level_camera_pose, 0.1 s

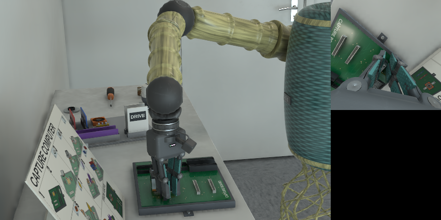R -13 566 1130, 0 100 0, -86 0 -51, 14. Camera 626, -1 31 95, 100 3 0
R497642533500600500414500449014

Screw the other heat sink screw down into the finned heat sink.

R498642534500600500446500416014
